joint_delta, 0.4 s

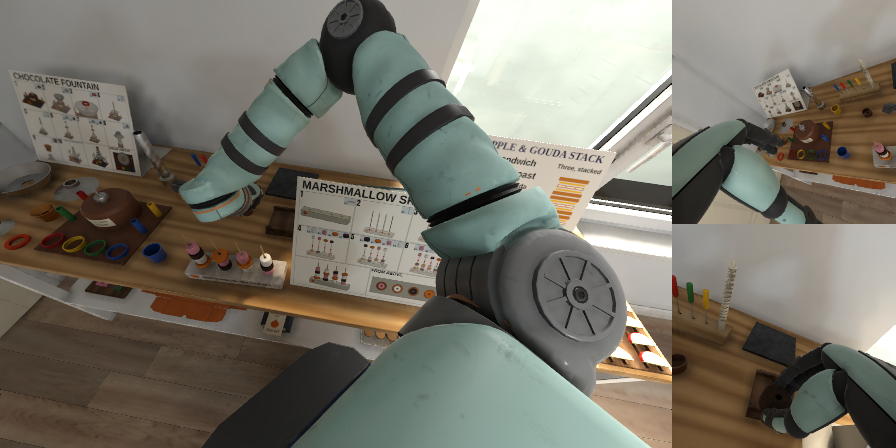R joints 116 38 -119 106 -135 89 -39, 527 -133 182, 30 13 -94, 42 -91 1, 21, tips 12 23 104, 17 57 105, 3 56 105. L joints 136 74 -81 112 136 -107 103, 414 146 519, 0 0 -100, -100 0 0, 81, tips 13 10 103, 18 -89 104, 3 -90 105. Torso joints 264. Base. Head -39 47. Camera 109 -50 605, 46 -43 -78, -62 -78 7

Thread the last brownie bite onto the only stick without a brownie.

R535489522577487498506485t501509498i499494498m500497499 L499499500499499501500500 B500500500
